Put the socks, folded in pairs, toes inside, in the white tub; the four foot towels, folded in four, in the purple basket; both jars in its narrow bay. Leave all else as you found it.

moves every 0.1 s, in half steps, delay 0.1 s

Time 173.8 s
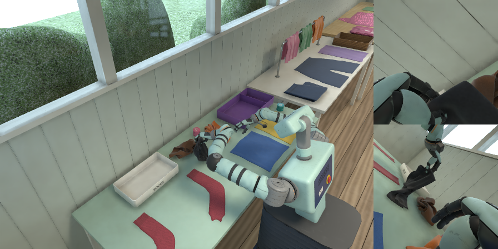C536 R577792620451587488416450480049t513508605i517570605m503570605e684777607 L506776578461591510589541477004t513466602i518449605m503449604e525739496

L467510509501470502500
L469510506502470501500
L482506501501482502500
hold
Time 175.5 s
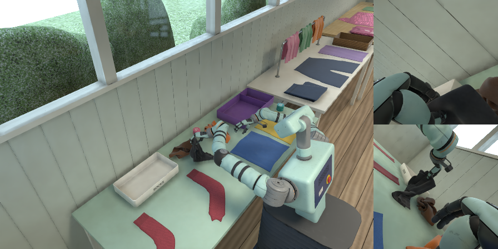C536 R577792620451587488416450480049t513508605i517570605m503570605e684777607 L500780581458591499591542502005t512466602i518449605m503448604e534743507

L521514503
L521514503501496502500
L519516503
L519518503500496500500
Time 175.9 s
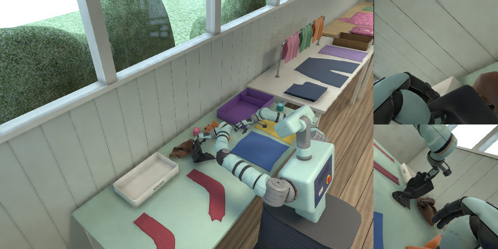C536 R577792620451587488416450480049t513508605i517570605m503570605e684777607 L505783582456590498590544506005t512466602i518449605m503448604e538746510

L518518504
L519518503500496500500
L519518501
L519518503500498500500
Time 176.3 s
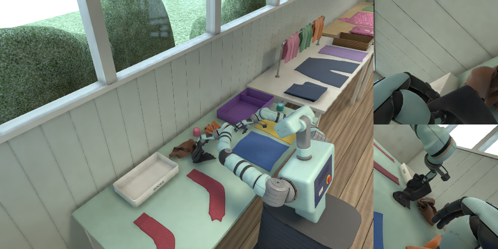C536 R577792620451587488416450480049t513508605i517570605m503570605e684777607 L509787584456590496589544508005t512466602i518449605m503448604e542749513

L519518503500496500500
L519518503
L520518505499498498500
L522520505501496498500
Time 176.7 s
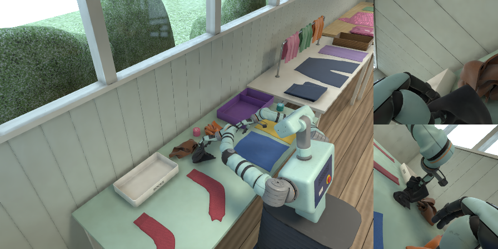C536 R577792620451587488416450480049t513508605i517570605m503570605e684777607 L513791585456590495589544510005t512466602i518449605m503448604e546751515

L522520505501496496500
L522518505500498494500
L522518505502498493500
L522518505502498493500
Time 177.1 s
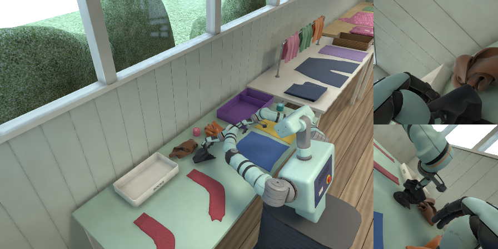C536 R577792620451587488416450480049t513508605i517570605m503570605e684777607 L518796587460591494590541512005t512466602i518449605m503448604e551754518

L513510503501498496500
hold
L501500498
hold
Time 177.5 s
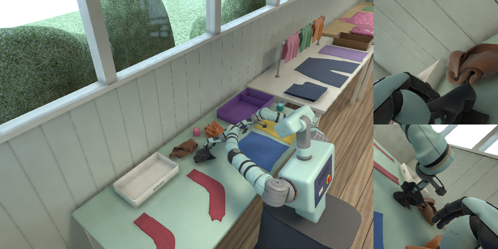C536 R577792620451587488416450480049t513508605i517570605m503570605e684777607 L521798588463593494592538514005t512466602i518449605m503448604e554755519

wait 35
L508504498501500498500
L515510500501500496500
L516514500500500494500
L516514500500500494500
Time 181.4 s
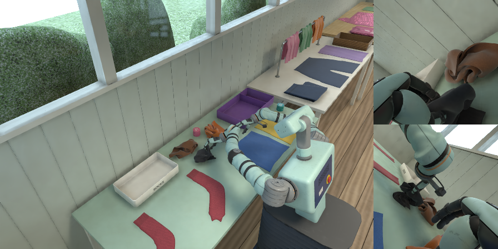C536 R577792620451587488416450480049t513508605i517570605m503570605e684777607 L522800588464593495592536514005t512466602i518450604m503448604e555756520

L515512500500500494500e509498504
L515512500502500493500e509496504
L515512500502500493500
L514512498502500491500
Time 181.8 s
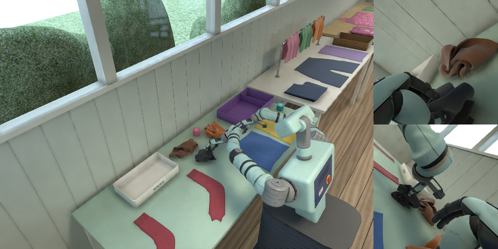C536 R577792620451587488416450480049t513508605i517570605m503570605e684777607 L526803589469595495594532514005t512466602i518450604m503448604e556756520

L512512499502500491500
L510512499502500491500m500505498
L508506498t503487495
hold
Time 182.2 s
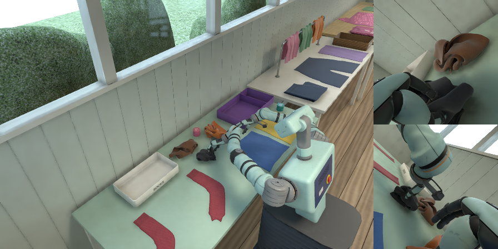C536 R577792620451587488416450480049t513508605i517570605m503570605e684777606 L529806590475597496596525514005t512466603i518450604m503448604e557757520

hold
Li499510497
hold
Lm501506498
L503500497i499510496
L506500498
L506500498t502491497i500507498m500504499
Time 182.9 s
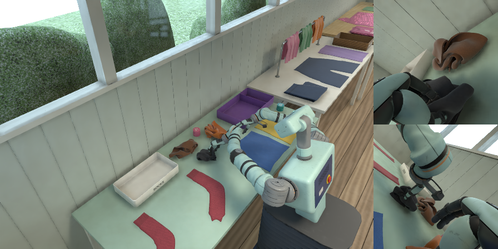C536 R577792620451587488416450480049t513508605i517570605m503570605e684777606 L529806590476597497596525514005t512467603i518450605m504449604e557757521

L508500498t501500500i500501500m499500500
L510500499t501509502i500495501m499496501
L510500499t501507501i500496500m500497500
L510498497t501513500i500491500m500492500
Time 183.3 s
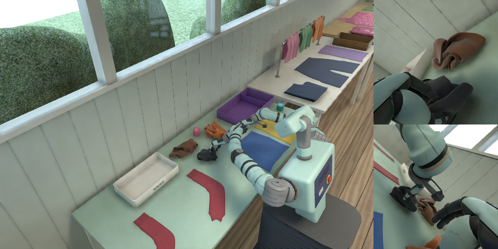C536 R577792620451587488416450480049t513508605i517570605m503570605e684777606 L531806590476597497596525514007t512469604i518450605m503449605e558757521

L508498498t500504500i500498500m500499500
L508500498t500506500i500494500m500495500
L510500497t500502500i500498500m500498500
L510498497t500507500i500492500m500492500
